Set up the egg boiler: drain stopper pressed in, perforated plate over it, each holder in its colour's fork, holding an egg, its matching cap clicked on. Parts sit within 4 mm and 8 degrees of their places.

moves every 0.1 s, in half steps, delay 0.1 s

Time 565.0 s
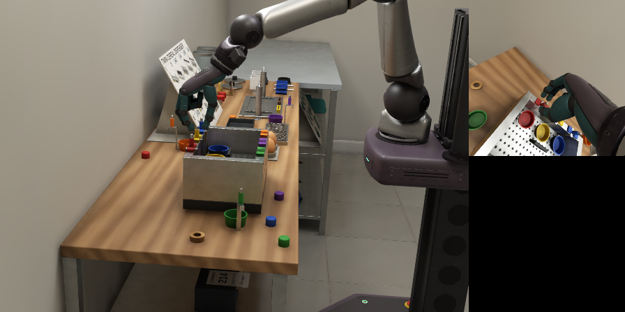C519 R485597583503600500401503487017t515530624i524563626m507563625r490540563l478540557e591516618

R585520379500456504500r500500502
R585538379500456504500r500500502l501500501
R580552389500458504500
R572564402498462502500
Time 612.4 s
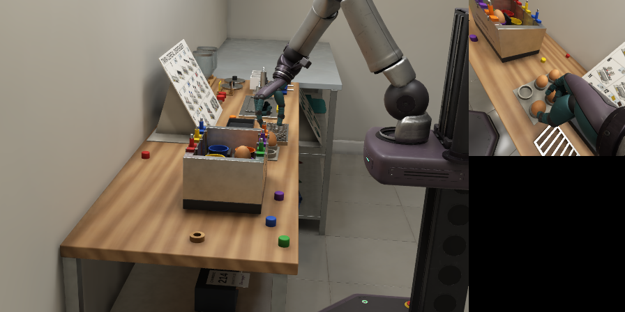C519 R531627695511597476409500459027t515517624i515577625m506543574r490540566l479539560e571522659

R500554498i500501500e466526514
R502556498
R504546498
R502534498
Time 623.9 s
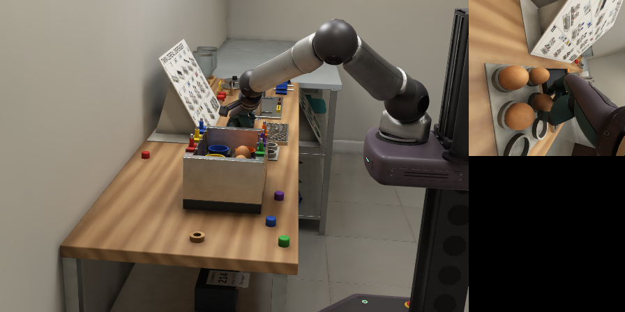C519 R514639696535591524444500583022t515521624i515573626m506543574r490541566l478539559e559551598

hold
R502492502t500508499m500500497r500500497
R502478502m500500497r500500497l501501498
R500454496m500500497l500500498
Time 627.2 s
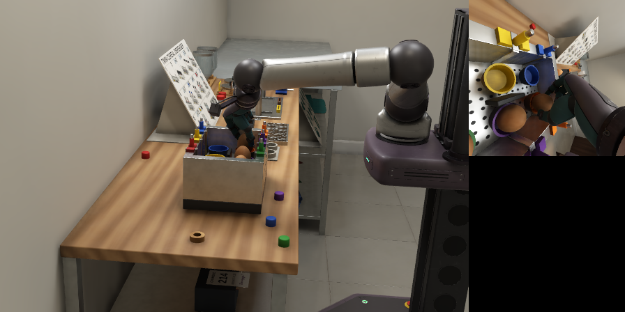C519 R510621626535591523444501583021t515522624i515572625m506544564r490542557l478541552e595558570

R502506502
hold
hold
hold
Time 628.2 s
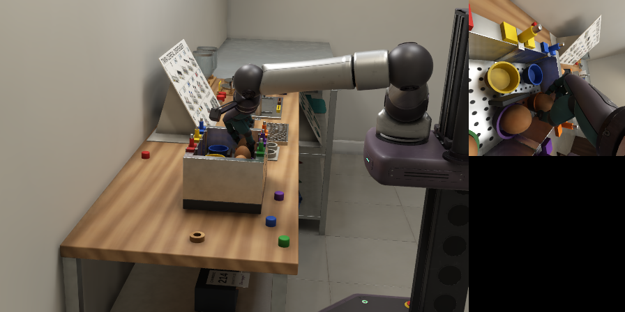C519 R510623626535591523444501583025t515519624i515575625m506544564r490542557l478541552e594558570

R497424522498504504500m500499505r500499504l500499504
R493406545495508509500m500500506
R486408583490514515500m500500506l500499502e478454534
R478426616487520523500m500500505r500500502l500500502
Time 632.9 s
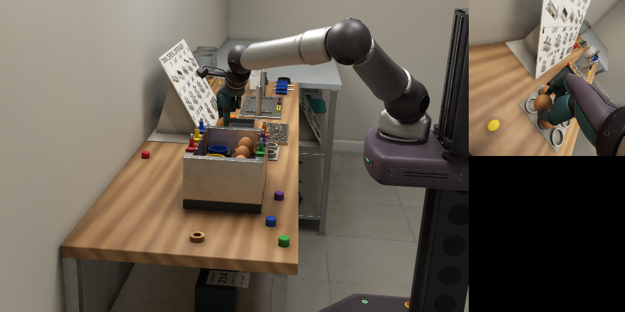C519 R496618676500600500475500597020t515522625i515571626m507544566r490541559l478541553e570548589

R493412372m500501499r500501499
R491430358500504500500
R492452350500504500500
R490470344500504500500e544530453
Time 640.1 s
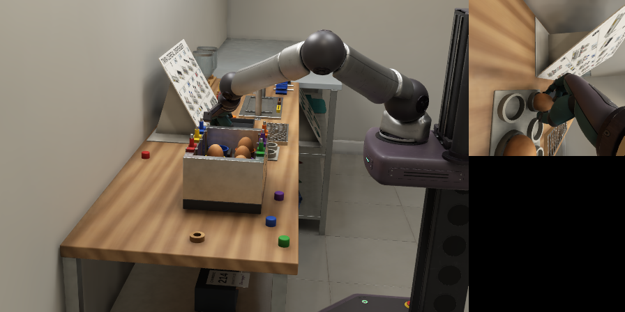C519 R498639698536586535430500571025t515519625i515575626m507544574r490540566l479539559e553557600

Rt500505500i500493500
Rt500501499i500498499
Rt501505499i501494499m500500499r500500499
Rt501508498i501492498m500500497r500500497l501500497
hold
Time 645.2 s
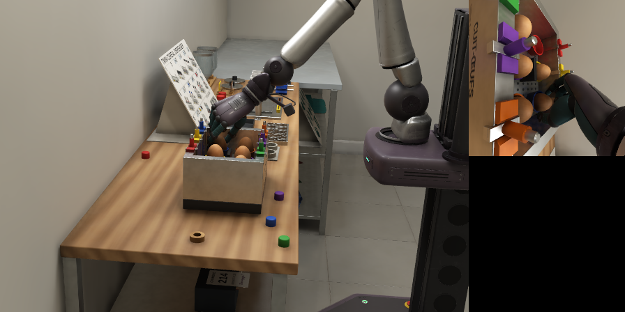C519 R494621628465587535428499430028t514517624i515577626m507544567r490542559l478541554e590512646

R525422559498484498500m500500505r500500502l501498503e574482523
R529442574498480498500r500500502e561488525
R532462582498476498500r500500502l500500502
R540482601497470496500t500501500
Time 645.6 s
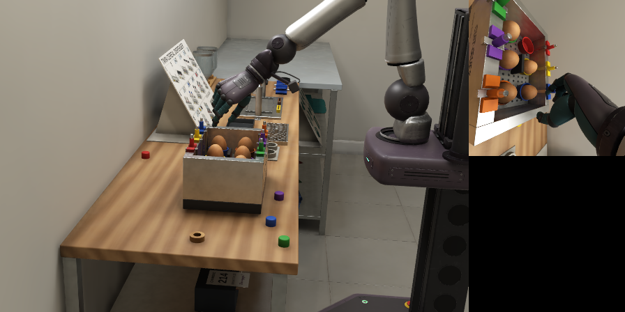C519 R497608635463587532434499425028t515517624i515577626m507543574r490541563l479538557e602509648

R550500625497464496500r500500502
R554522641497460496500r500499501l500500501
R555540646497458496500r500499501
R554558639497460494500
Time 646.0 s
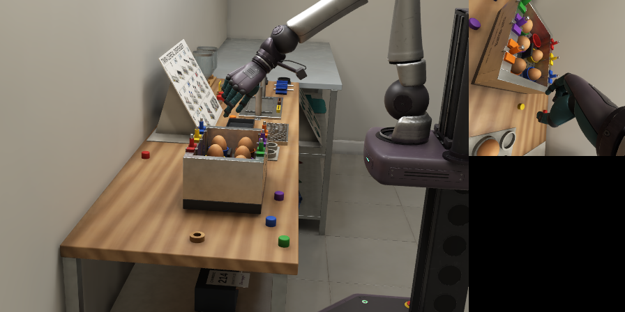C519 R504608656460589522451500413028t515517624i515577626m507543574r490541565l478539559e604509654

R549572627499462494500
R542578602498470496500
R531576576500478496500
R521562547500486498500
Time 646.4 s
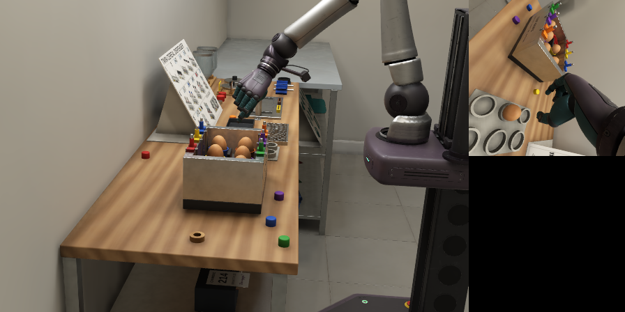C519 R511618673459590514467500406028t515517624i515577626m507543574r490541566l478539559e596512663

R513546526
R507526511
hold
R502504500
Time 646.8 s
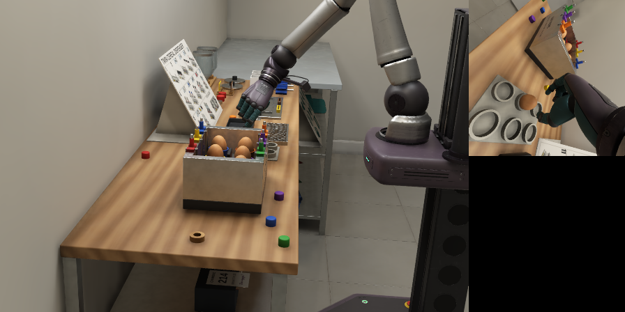C519 R513627680459590511473500404028t515517624i515577626m507543574r490541566l478539559e591515671

hold
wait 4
R502498498
hold
hold
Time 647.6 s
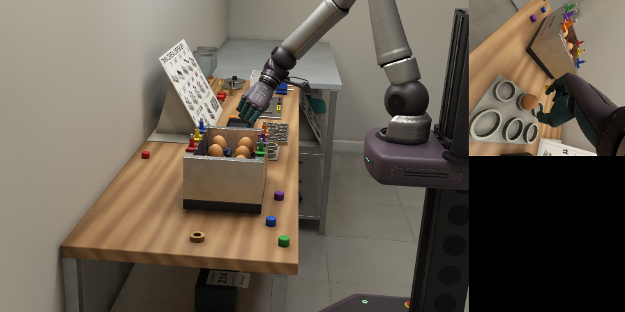C519 R513627680459591511473500404028t515517624i515577626m507543574r490541566l478539559e591515671

R500518498t500498500i500501500
R500538498500498500500
R502554498
R502556500
R502546500
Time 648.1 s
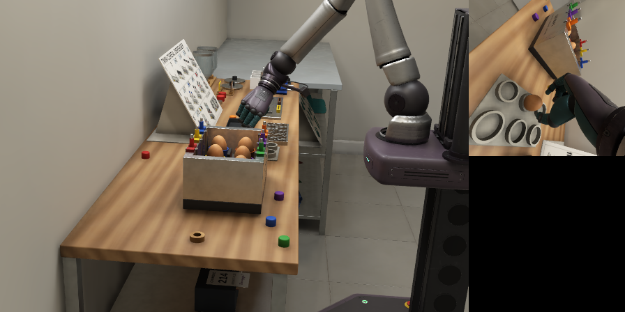C519 R513632679459591511474500404029t515516624i515578626m507543574r490541566l478539559e588517673

R502532500
R502518498
hold
hold
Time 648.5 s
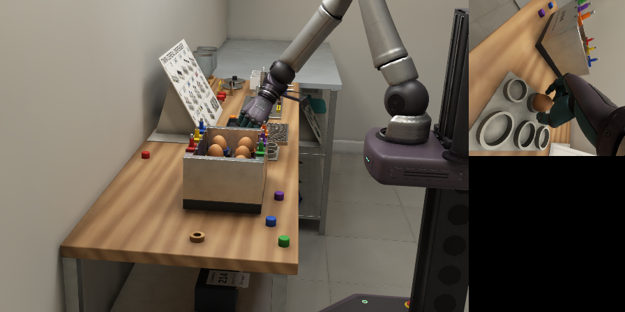C519 R513638679459591511474500403030t515516624i515578626m507543574r490541566l478539559e585520677

hold
hold
Rt500505500i500494500
hold
Rt500505500i500494500
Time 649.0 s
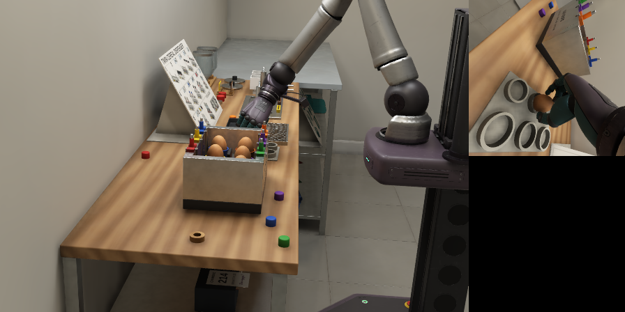C519 R513639679459591511474500403026t515518624i515575626m507543574r490541566l478539559e585520677

Rt500504500i500493500
Rt500499500i500493500
Rt500503500i500495499
Rt501508499i501493498m500500497r500500498l501501498
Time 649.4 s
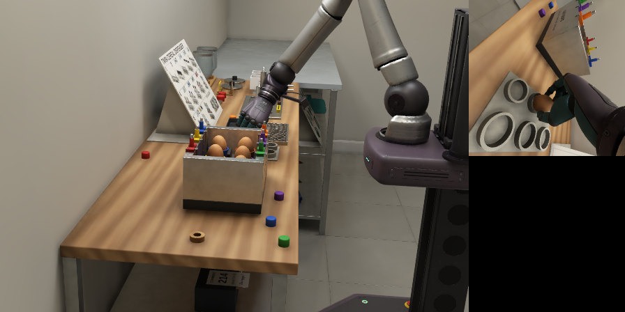C519 R513639679459591511474500403023t515519625i515570626m507543574r490541566l478539559e585520677

Rt501510498r500500497
R502490500t501511498i501492498m500500497l501501497
R502476500m500500497r500500497
R500452498t500508499m500500497r500500497l500500498
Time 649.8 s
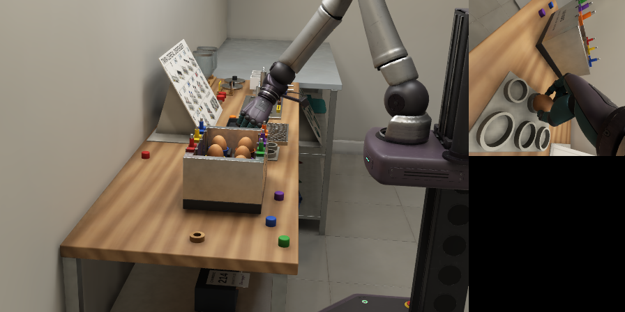C519 R513638679459591511474500403021t515521624i515570626m507544570r490541562l479540556e585519677

R499422492500498500500m500500497l500500498
R495396475500494500500m500500497r500500497l500500498
R490378450500486500500
R481378421500478500500m500500497r500501498l500501498
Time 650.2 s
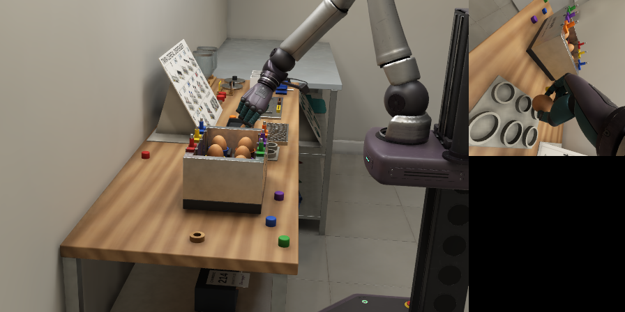C519 R512623676459590510477500403021t515520624i515569625m507544566r490541559l479540554e592514669

R474388394500470500500
R469408375500466500500
R466426363500462500500t501509499m500501500r500501499
R463444355500458500500
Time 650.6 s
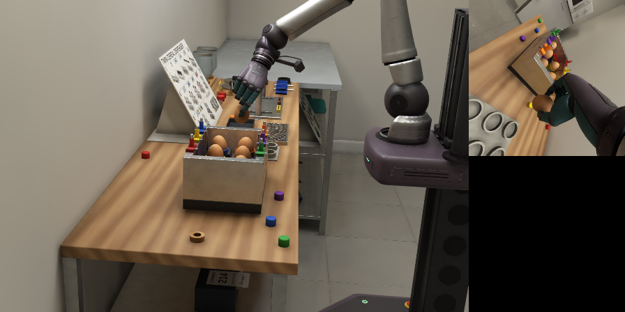C519 R508607657458591503494500400021t515520625i515569625m507544564r490542558l478541552e597511660

R461458350498456500500
R460472346498456500500
R460484344498456500500
R458494342500456500500
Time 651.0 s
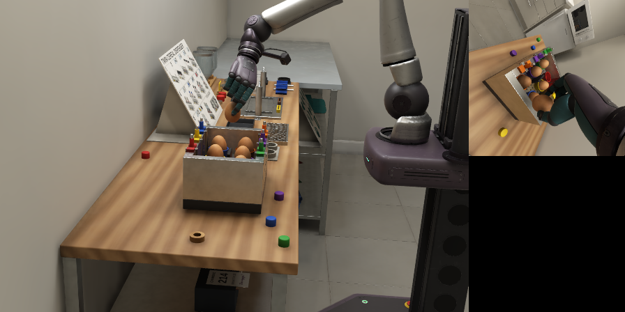C519 R502602635458591493516500401021t515521625i515569625m507545565r490542558l478541552e593512659

R458504342500456500500
R460516346500456500500
R463526353498458502500
R467538369498462502500
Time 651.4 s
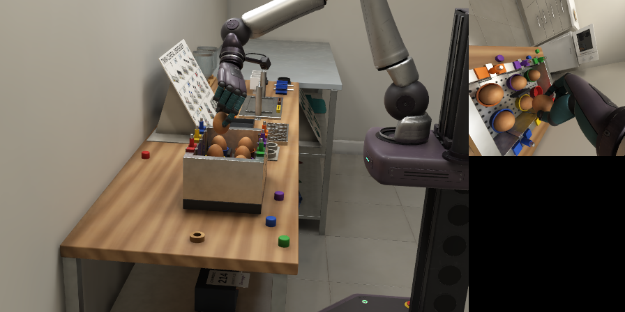C519 R495603610462591484540500408021t515521625i515569625m507545565r490542558l478541552e581516657

R474546394498470502500e417548470
R482548427500478502500
R491542461
R498530484
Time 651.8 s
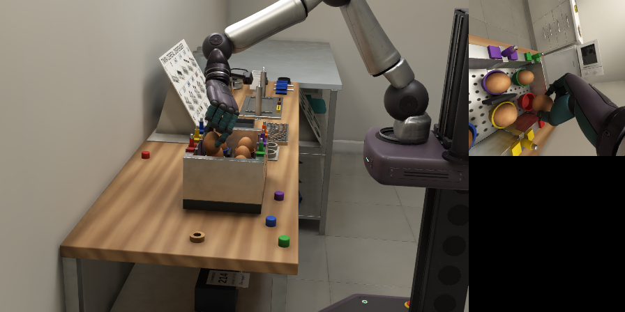C519 R491612592465591477555500416021t515521625i515569625m507545565r490542558l478541552e565525652

R500516496
hold
hold
hold
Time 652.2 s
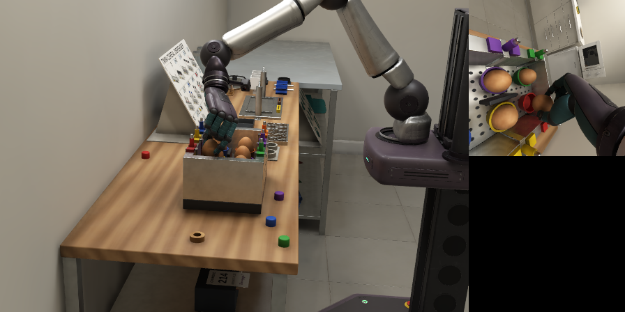C519 R490614591465591477555500417021t515521625i515569625m507545565r490542558l478541552e564526652

hold
hold
hold
R502498504
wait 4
R504512500
R504526498500500498500
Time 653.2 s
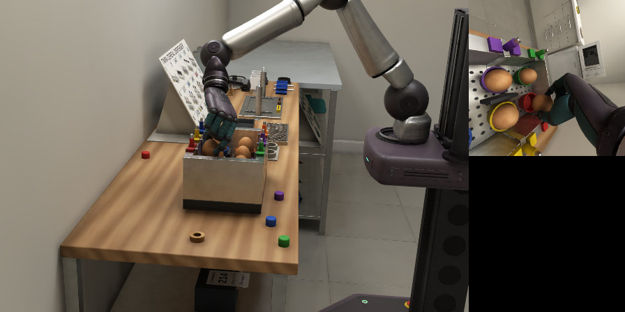C519 R490614591465591477555500417021t515521625i515569625m507545565r490542558l478541552e564526652

R504538498
R502538500
R502532502
R504524502
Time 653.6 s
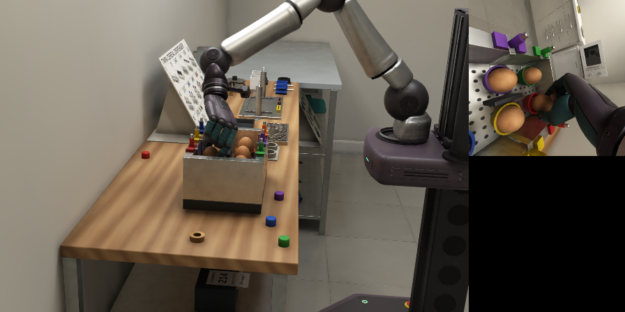C519 R491620591466591477555500417021t515521625i515569625m507545565r490542558l478541552e561528653

hold
hold
R502500502
hold
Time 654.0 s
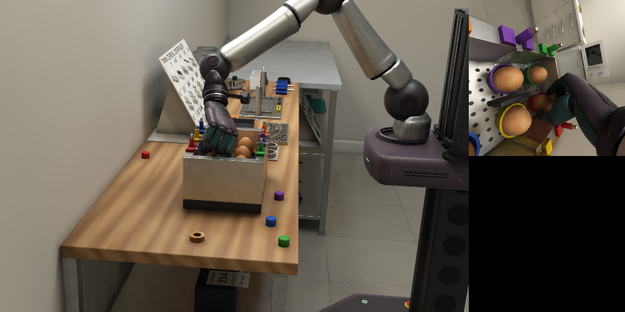C519 R491622591466591477555500417021t515521625i515569625m507545565r490542558l478541552e560529653

hold
R502500500t500505499i501496499
R502502500t500501500i500499500
Rt500498500i500502500
R502496502t500496500i500504500
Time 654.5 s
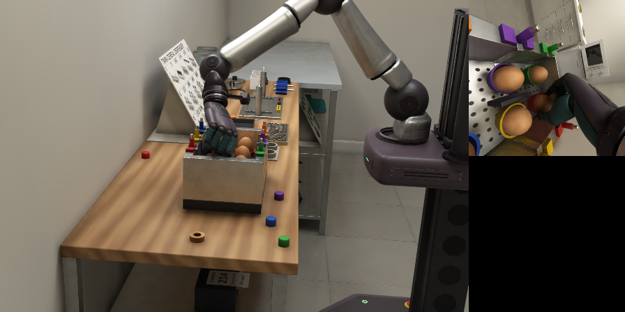C519 R491623591465591477555500417022t515520625i515570626m507545565r490542558l478541552e560529653

R502478502t500495500i500506500m500499502r500500502l500500502
R502452504t500497500m500499505r500500503
R502416514502506500500t501500500m500499507r500499504l500499505
R500392530502514496500t500501500m499500506r500500504
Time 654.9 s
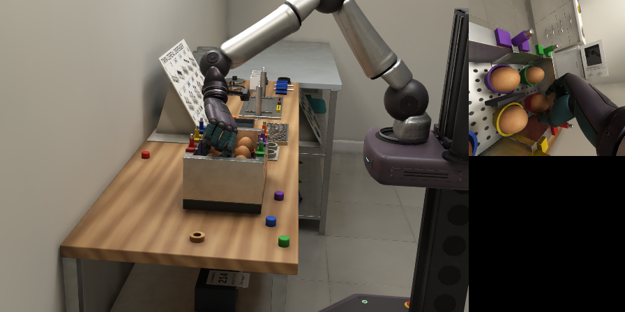C519 R491617591465591477555500416029t515516625i515576626m507543570r490542561l478540555e563527653

R496384564505528491500m499500504r500500502l500500503
R493394596508544483500t500501500r500500502l500500502
R491420628509558477500m500500501r500500502l501499502
R488446650507568473500m500500501l501500501
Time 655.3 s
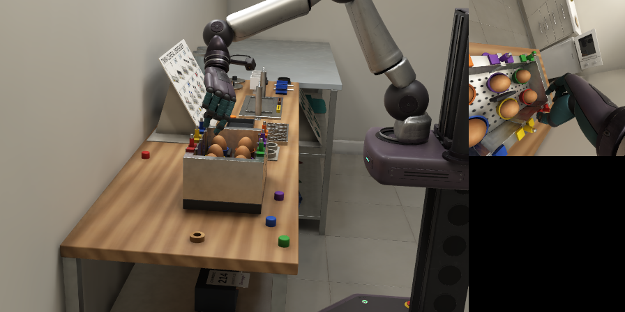C519 R489600605469594488537500407028t515517625i515577626m506543573r490542564l478540559e573520654

R487476662506574470500r500499501l501500501e531484514
R486500668504576468500r500499501
R486526666500574468500
R487546662498572470500r500499501
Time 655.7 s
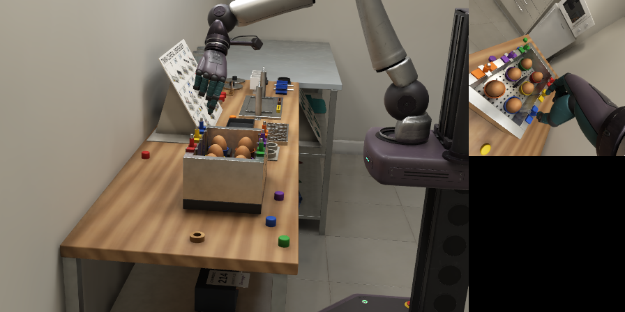C519 R488598628481598499501500400028t515517625i515577626m506543574r490541565l479539559e576518656

R486574647495566473500
R488598632495558477500
R494620598494542483500
R496634564497528490500
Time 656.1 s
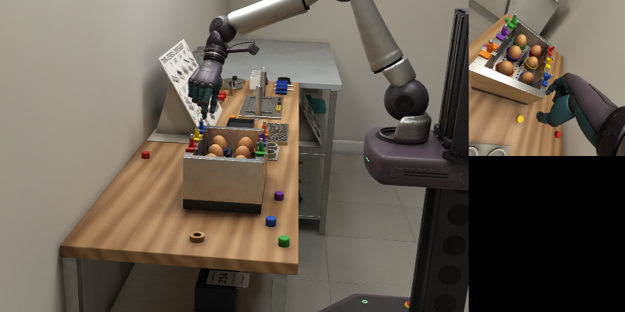C519 R485610651497600501465499406028t515517625i515577626m506543574r490540566l479539560e573521662

R500630532
R503614512500506498500e455542521
R503584504e466532512
R504558500
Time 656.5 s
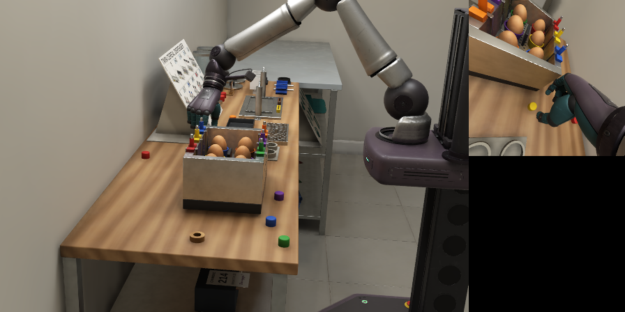C519 R485632657501600500457500410028t515517625i515577626m506543574r490540566l479539560e564530668

R502530500
R502514500
hold
hold
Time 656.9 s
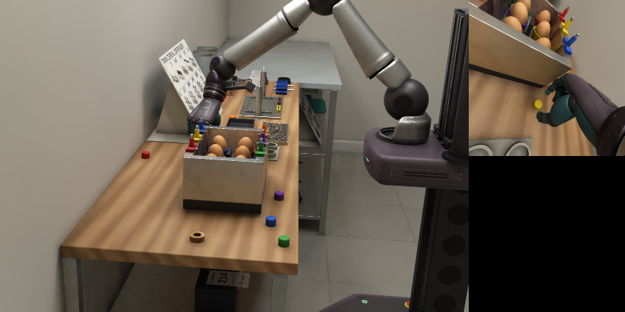C519 R485636657500600500457500410028t515517625i515577626m506543574r490540566l479539560e562531669

hold
hold
hold
hold
R500498498
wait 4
R502514498t500506500i500494500
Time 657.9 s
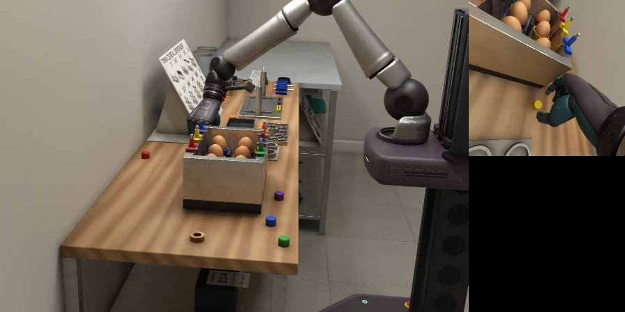C519 R485636657500600500457500410028t515517625i515577626m506543574r490540566l479539560e562531669

R502530498
R502542498500502502500t500505500i500494500
R502542498t500505499i500494499
R502534500t501519495i502481495m500500498r500501498l500500498
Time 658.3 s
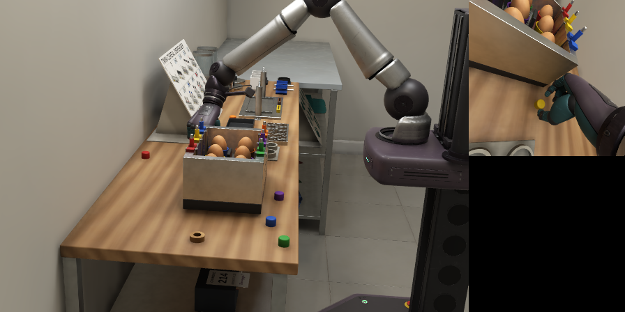C519 R485641657500600500457500410019t515523625i515571626m506543574r490540566l479539560e560533669

R502524500500500500500t501506499i501493499m500501500r499500500l500499500
R502514500t501512497i502488497m500500498r500500498l500500498
Rt500495502i499506502m500500502r500500501l500500501
Rt499494502i498507502
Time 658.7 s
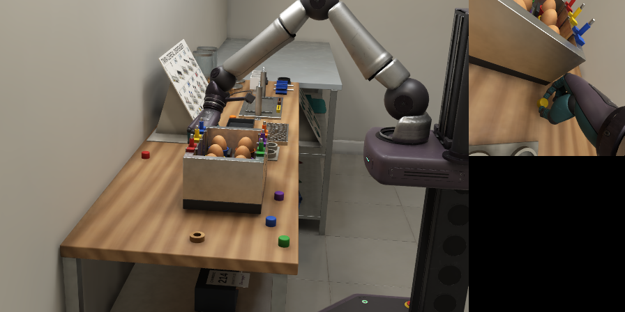C519 R485644657500600500457500410008t515530623i516563624m506543573r490540565l479539558e559535671

Rt499494501i498507501
Rt500498500i499502500
Ri500499499
Rt500501500
Rt500507500i500494500
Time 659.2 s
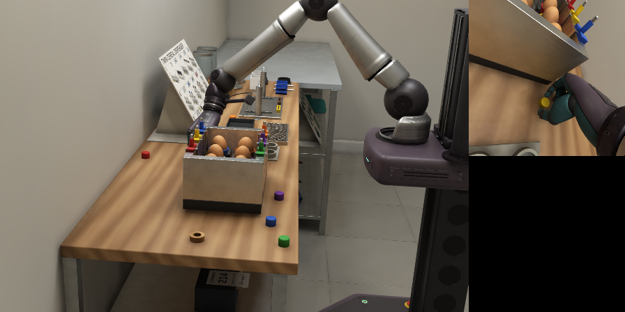C519 R485645657500600500457500410016t515524625i515568625m506543575r490540566l479539560e559535671

Rt500506500i500496500
Rt500506500i500495500
Rt500501500i500498500
Rt501505498i501494498m500500499r500500499l500500499
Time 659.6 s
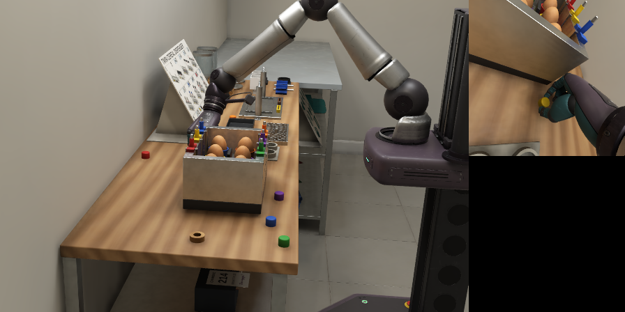C519 R485645657500600500457500410010t515529625i515566626m506543575r490540566l479539560e559535671

Rt501509497i502490497m500500497r500500497l500500497
R502496500t501510497i502490497l501500497
R502484500i501491498m500500497r500500497
R502464500m500500497r500500497l501501498
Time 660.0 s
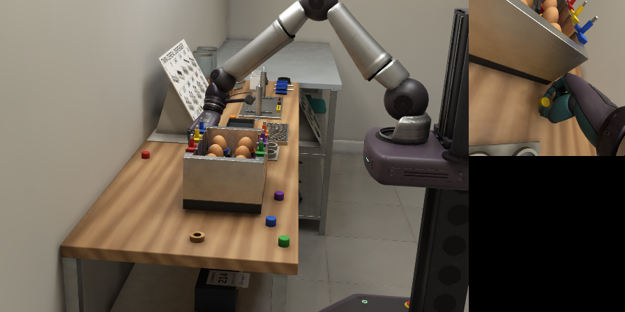C519 R485645657500600500457500410008t515530624i516564625m506543572r490540563l479539557e559535671

R502434500m500500497l500500498
R502404500m500500497r500500497l500500498
R501374494m500500497r500500497l500500498
R500352486
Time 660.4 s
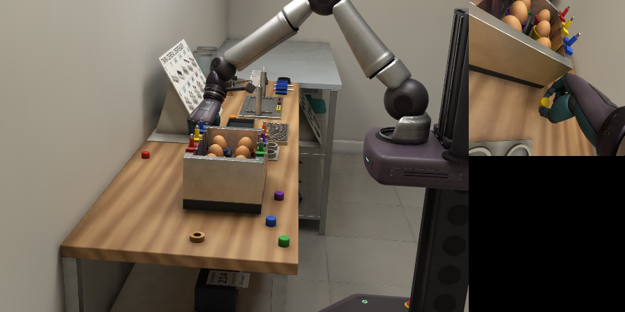C519 R485632657500600500457500410009t515530624i515564625m506544568r490540559l479540554e564529668

R497346461500502500500m500500497r500501498l500501498
R495350437e549452445
R491366406500504500500m500500497r499501498l500501498
R488382384500504500500
